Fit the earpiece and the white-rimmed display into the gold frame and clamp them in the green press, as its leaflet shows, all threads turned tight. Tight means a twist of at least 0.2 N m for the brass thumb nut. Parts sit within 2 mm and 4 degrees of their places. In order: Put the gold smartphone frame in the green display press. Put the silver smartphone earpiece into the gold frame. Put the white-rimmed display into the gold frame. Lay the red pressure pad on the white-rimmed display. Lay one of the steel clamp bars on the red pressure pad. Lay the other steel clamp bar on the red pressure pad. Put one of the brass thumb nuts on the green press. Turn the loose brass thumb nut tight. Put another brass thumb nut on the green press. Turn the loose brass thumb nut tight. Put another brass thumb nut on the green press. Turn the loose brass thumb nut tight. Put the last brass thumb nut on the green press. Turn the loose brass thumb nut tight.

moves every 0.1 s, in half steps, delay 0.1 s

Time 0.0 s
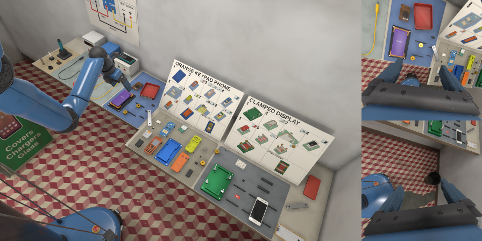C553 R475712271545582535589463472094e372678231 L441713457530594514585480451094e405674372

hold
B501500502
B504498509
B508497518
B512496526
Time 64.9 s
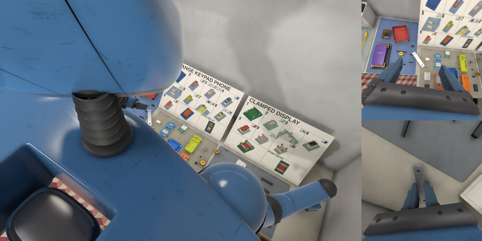C553 R659765328500600500488500599019e586688301 L464711432540577550578500437094e437712337

R475446510500506500500
R449428521500512500500
R422436531500516500500
R403454538500522500500
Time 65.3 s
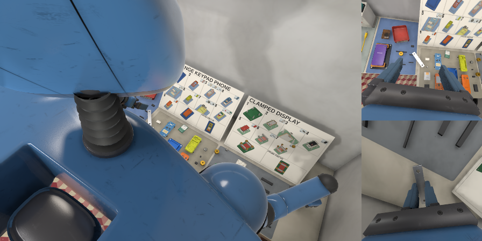C553 R652752332501600501495500600019e575696300 L464711432540577550578500437094e437712337

R393470542500524502500
R391478542500524502500
R389484542500524502500
R389488542500524500500
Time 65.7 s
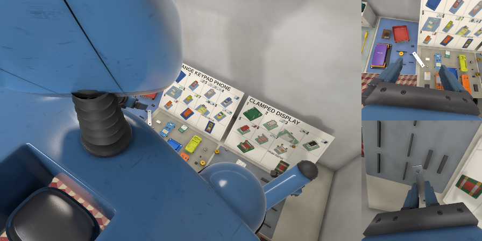C553 R628746341502600500513499599019e559705299 L464711432540577550578500438094e437712338

R390492544502524500500
R390496544504524499500
R387500543502526500500
R387502543502526502500
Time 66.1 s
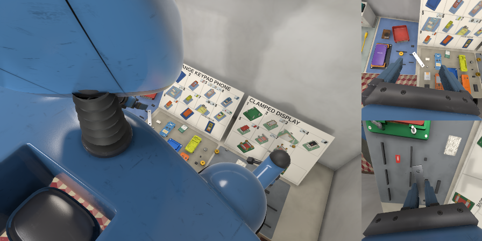C553 R604744351503600501531498595019e545709296 L464711432540577550578500437094e437712337

R390506544502524502500
R393510542500524502500
R408514535500520502500
R426516528501516504500
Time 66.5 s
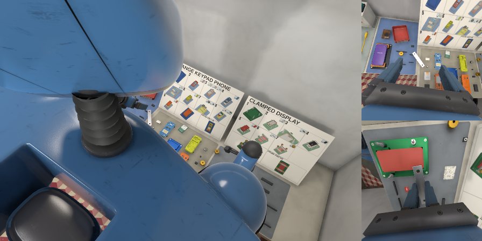C553 R580746360503600501548498588019e537711294 L464711432540577550578500438094e437712337

R452516518499510504500
R475514510496506503500
R490508504
R498502500
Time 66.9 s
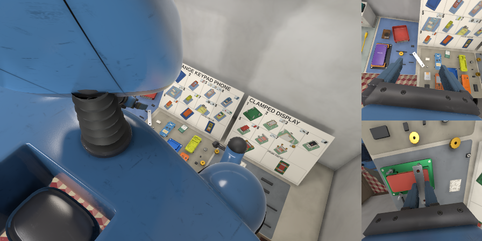C553 R571749363501600500554500584019e536711294 L464711432540577550578500437094e437712337

hold
R500500500
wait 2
R500500500
R500502500
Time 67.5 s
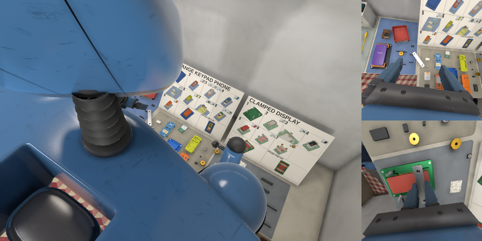C553 R571750363501600500554500584019e536711294 L464711432540577550578500437094e437712337

R500506500
R498510500
R498508500
R500504500
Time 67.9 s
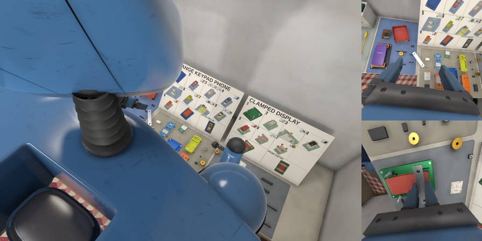C553 R571752364501600500554500584019e536711294 L464711432540577550578500437094e437712337

hold
hold
hold
R500504498
R500510500
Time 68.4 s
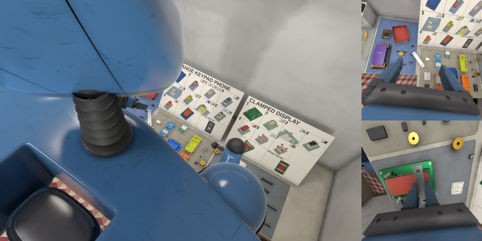C553 R571752364501600500554500584019e535711294 L464711432540577550578500437094e437712337

R500516500
R500520500500500500511
R500516500
R500508500
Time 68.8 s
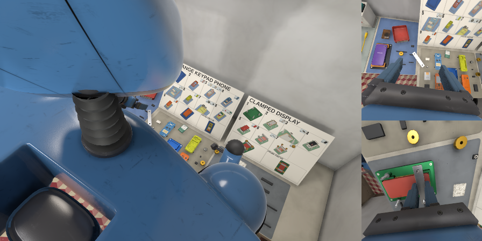C553 R571756363501600499554500584019e535711293 L464711432540577550578500437094e437712337

hold
hold
hold
hold
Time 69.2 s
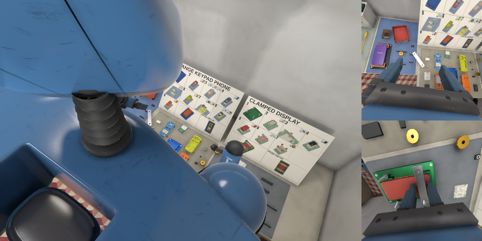C553 R571757363501600500554500584030e535711293 L464711432540577550578500437094e437712337

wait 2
R500490500
R500478500
R500462500
R500452500
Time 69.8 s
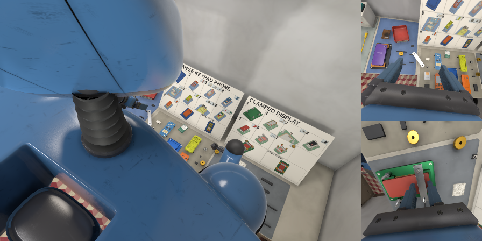C553 R571752363501600500554500584030e536711294 L464711432540577550578500437094e437712337

R500460500
R500474500500500500500
R500488500
hold
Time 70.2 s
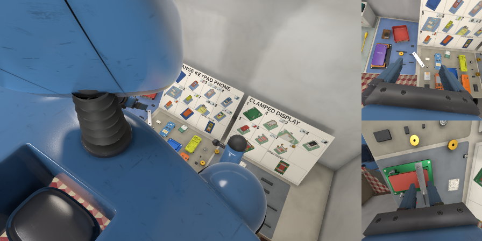C553 R571746364501600500554499584030e536711295 L464711432540577550578500437094e437712337

hold
B500501500
B500506500
B500514500
B500521500
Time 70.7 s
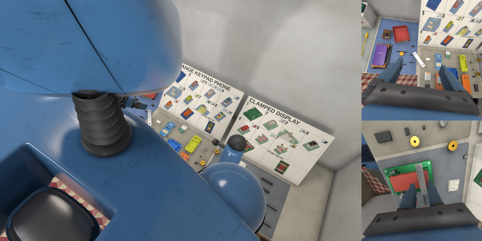C553 R569746365500600500554500584030e534711297 L463710433540577550578500437094e435712339

B500528500
B500534500
B500539500
R498498500 B500544500
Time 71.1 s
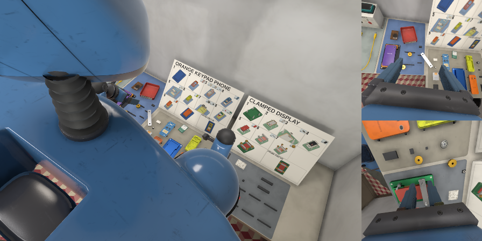C553 R556746373501600500554500584030e521711305 L449711441540577550578500438094e422712347

B500549499
B500552499
B500554500
B500556501
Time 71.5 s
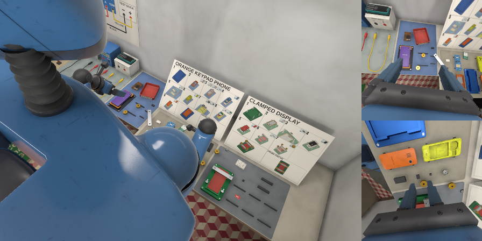C553 R537746385501600500554500584030e502711317 L430711453540577550578500437094e403712359

B500557500
B500557500
B500557500
B500555500
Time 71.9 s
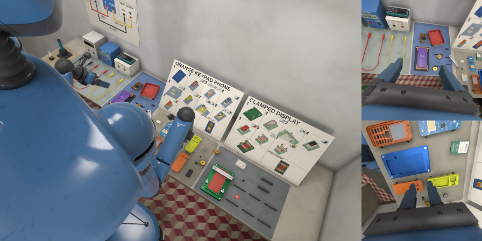C553 R515746399501600500554500584030e480711331 L408711467540577550578500437094e381712373

B500552500
B500548500
B500543499
B500538500
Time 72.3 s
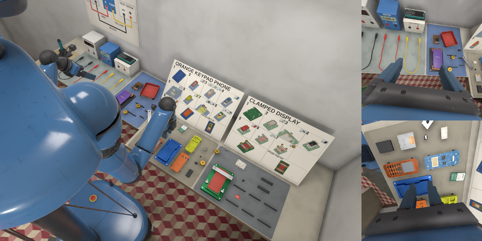C553 R496746411501600500554500584030e462711342 L390711479541577550578499437094e363712385

B500533500
B500527500
B500521500
B500514500
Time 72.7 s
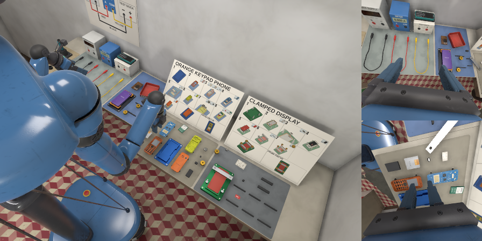C553 R486746418501600500554500584030e451711349 L379711486541577550578499437094e352712392

B500506500
hold
hold
hold
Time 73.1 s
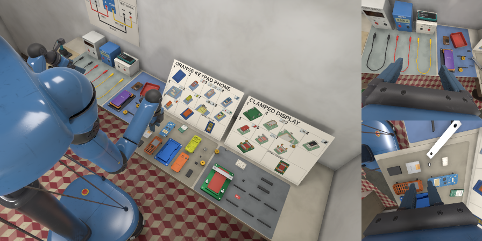C553 R485746418501600500554500584030e450711350 L378711486540577550578500437094e351712392

hold
hold
R496494511504508497500
R494488523508520497503
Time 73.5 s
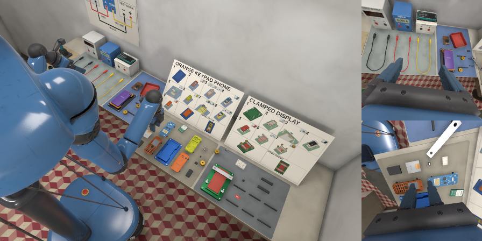C553 R484745419502600501556498583030e450711350 L378711487541577550578500437094e351712392

R484490551506544499500
R472496579503570504500
R466508593497582505500
R464520591495582505500
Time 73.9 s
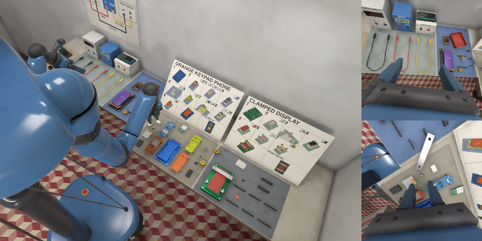C553 R479745435501600501588498548033e452707362 L378711486540577550578500437094e351712392

R469530574496568503500
R480538552500548502500
R490532528502526502500
R497522509502510500500
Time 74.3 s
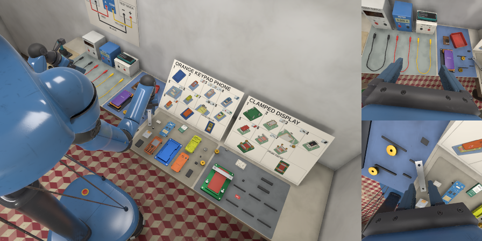C553 R474752447500600499599500511033e453703371 L378711487540577550578500437094e351712392

R500512500
R500506500
hold
hold
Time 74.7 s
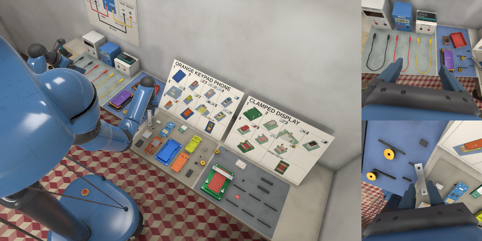C553 R474754447500600499599500510033e452704371 L378711486540577550578500437094e351712392

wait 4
R500498498
hold
hold
hold
R500512500
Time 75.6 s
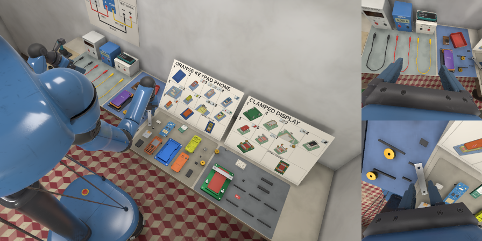C553 R474754447500600500599500510033e452704371 L378711486540577550578500437094e351712392

R500526500
R500538498
R500544498500498502476
R500532498
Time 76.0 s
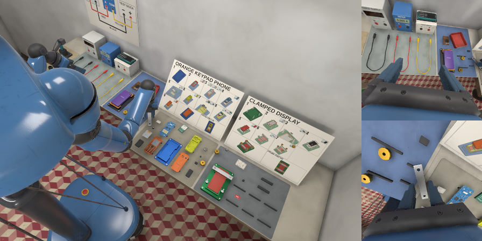C553 R474762447500600499599501511033e452704371 L378711487540577550578500437094e351712392

R500514500502500500500
R500506500
hold
R500500500
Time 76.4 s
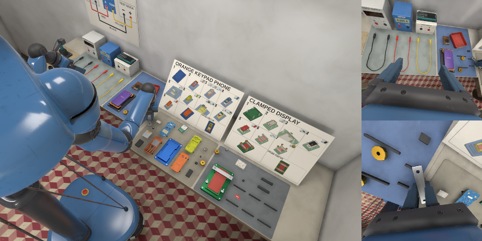C553 R475764447500600500599500511019e452704370 L378711486540577550578500437094e351712392

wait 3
R500488500
R503472495
R519452479500494500500
R538438457498488500500
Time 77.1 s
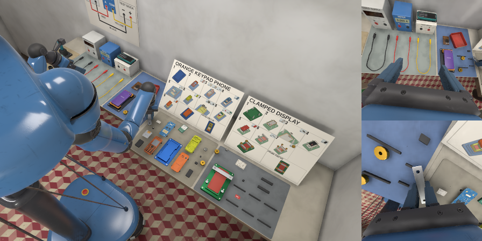C553 R475760446500600500599500512019e453705369 L378711487540577550578500437094e351712392

R554446434498484500500
R568462420500480498500
R573474413500478498500
R575480413500478498500
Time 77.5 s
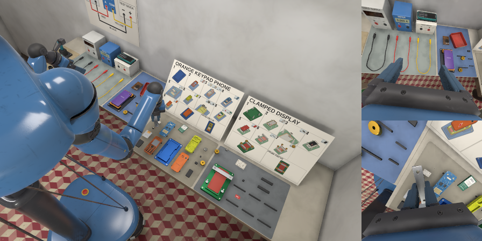C553 R488749431500600501597500525019e455708359 L378711486541577550578500437094e351712392

R575484413499478496500
R575486413499478496500
R577490411497478496500
R577492411497478496500
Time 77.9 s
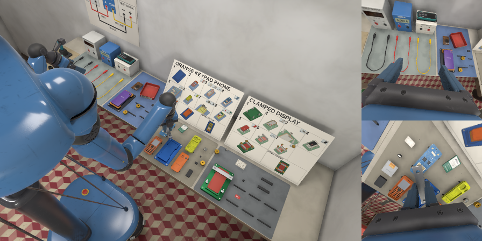C553 R505746412502600501591498541019e456710350 L378711487541577550578500437094e351712392

R577494411497478496500
R577496411495478497500
R577496411495478497500
R577498411496476499500
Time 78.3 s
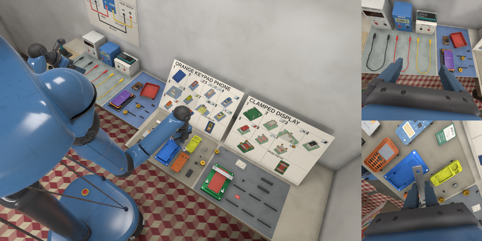C553 R522745392504600500583497556019e459710346 L378711486541577550578500437094e351712392

R577500411496476499500
R577500411496478499500
R577502411496478501500
R577504411496478501500
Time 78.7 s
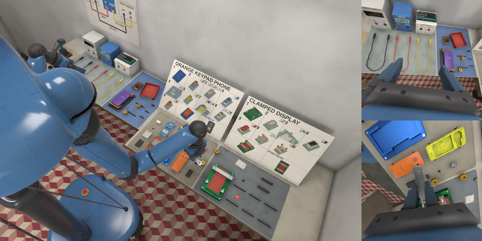C553 R538745372504600499572498570019e467708343 L378711486541577550578500437094e351712392

R575508413496478501500
R571510415498478500500
R561510427498482498500
R548512444498486498500
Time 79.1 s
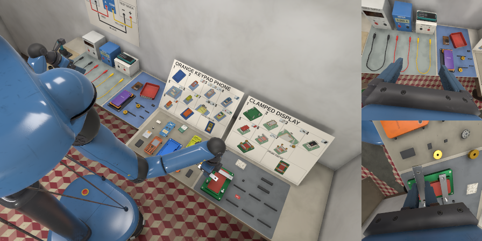C553 R554747353503600498559500580019e476705340 L378711486541577550578500437094e351712392

R531512465498490498500
R517510481
R507506493500498500500
hold
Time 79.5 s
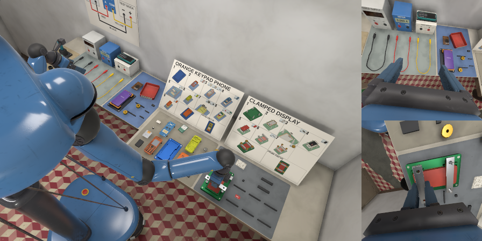C553 R560750346504600497554500584019e480704338 L378711486540577550578500437094e351712392

hold
R498500500
R498502502
R500506502
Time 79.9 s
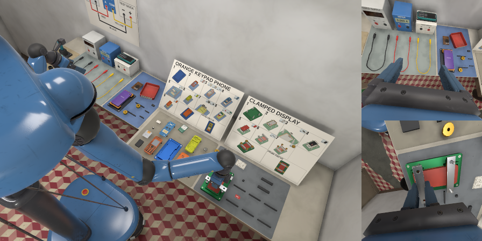C553 R560750347504600497554500584019e479704338 L378711486540577550578500437094e351712392

R500510500
R500508500
R500504500
R500502500
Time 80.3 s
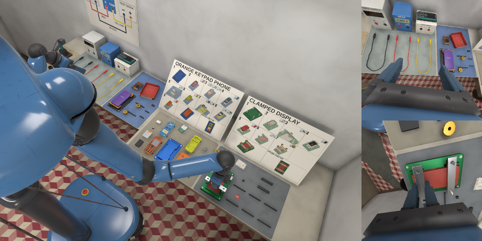C553 R560752347504600497554500584019e479704338 L378711486540577550578500437094e351712392

hold
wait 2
R498502500
R498510500
R500518500
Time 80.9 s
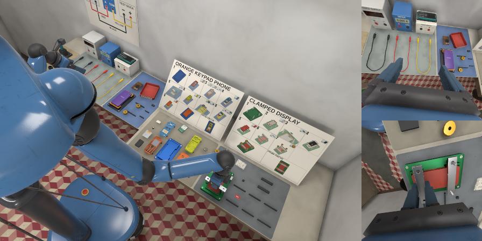C553 R560753347504600497554500584019e479704338 L378711486540577550578500437094e351712392

R500520500500500500511
R500514500
R498508500
hold
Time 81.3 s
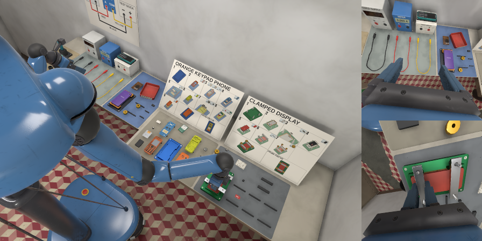C553 R560757347504600497554500584029e479704338 L378711486540577550578500437094e351712392

hold
hold
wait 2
R500488500
R498474502500496500500
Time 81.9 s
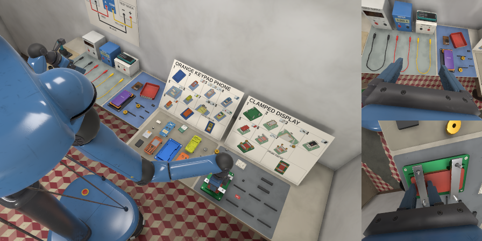C553 R560757347504600497554500584030e479704338 L378711486540577550578500437094e351712392

R486460516500480500500
R467456536500460500503
R450468555500438502500
R439482571500420502500
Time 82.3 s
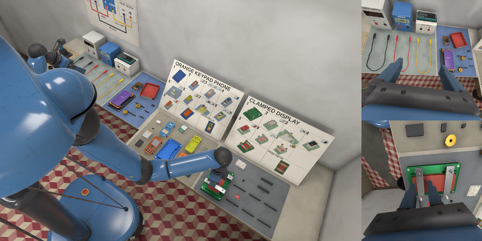C553 R555749352505600498534500594030e474706340 L378711486540577550578500437094e351712392

R433492576500414502500
R433494574500414502500
R435496573500414502500
R435496573498414502503
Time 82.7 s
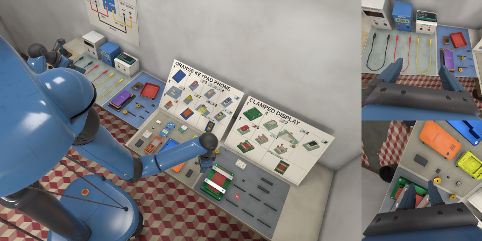C553 R541746369504600501469501595033e465709342 L378711487540577550578500437094e351712392

R433496574498414502500
R433496576498414502500
R435498575498416500500
R435498573500414500500
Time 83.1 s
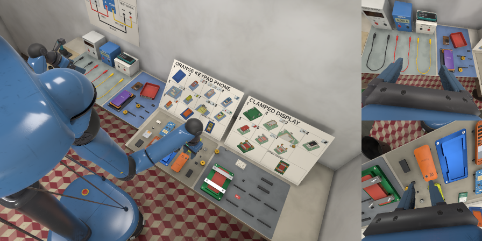C553 R526746386503600501416502555036e459710345 L378711486540577550578500437094e351712392

R435500573500414500500
R435500573500414500503
R433500574500414500500
R435500575500416500500
